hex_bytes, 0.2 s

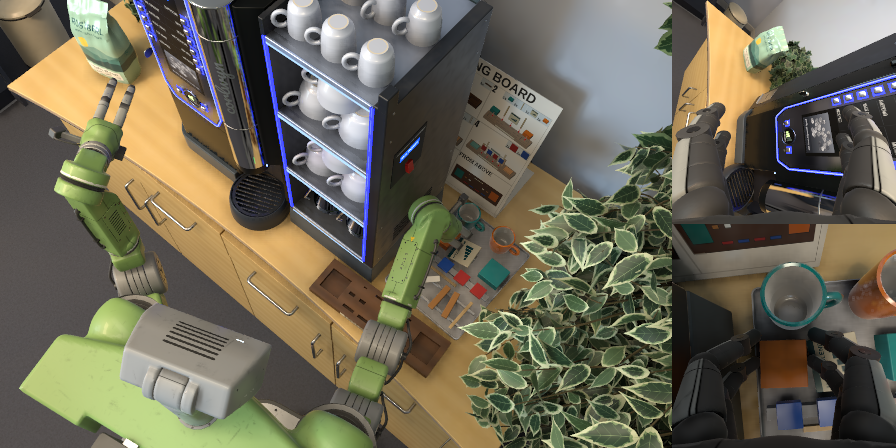R 275 1457 721, 34 88 32, 69 0 -73, 52, tips 18 -33 147, 18 35 146, -18 35 147, -18 -37 147. L -484 1053 785, -9 44 89, 46 -78 43, 126, tips 18 74 147, 18 -74 147, -18 -74 147, -18 74 147. Base. Camera 1493, -1 89 45, 100 2 0

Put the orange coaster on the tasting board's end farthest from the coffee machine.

800800800800800800A758008277F38007C17F48007927E780088B7F3800800800800800800000800800800800800800800800800800800800800800800
